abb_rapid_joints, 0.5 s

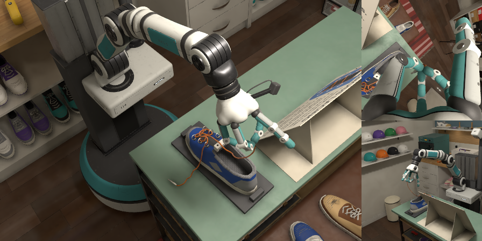R joints 1 27 47 0 71 89, 780 -9 294, 56 0 -83, 0 -100 0, 2, tips 0 -8 134, 97 -31 142, 6 7 134, -7 8 134, -94 -30 142. Torso joints 453. Base. Camera 1087 -420 1114, -48 33 -81, 66 75 -8
MoveAbsJ [0.9,27.5,46.8,0.3,71.3,89.2], vmax, fine, tool0;
g_MoveTo 2.5;
Set_thumb [0.0,-7.6,133.8];
Set_index [97.0,-31.3,141.6];
Set_middle [6.2,7.3,134.0];
Set_ring [-6.6,8.2,134.2];
Set_little [-93.5,-30.4,142.5];
Set_torso [453.4];
Set_base [0.0,0.0,0.0];

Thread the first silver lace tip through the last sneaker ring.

MoveAbsJ [0.9,27.0,47.8,0.3,71.8,89.2], vmax, fine, tool0;
g_MoveTo 0.0;
Set_thumb [0.0,-3.4,129.6];
Set_index [96.7,-31.1,141.8];
Set_middle [2.4,3.5,130.5];
Set_ring [-2.6,3.8,130.1];
Set_little [-93.6,-30.4,142.4];
Set_base [0.1,-0.1,0.0];
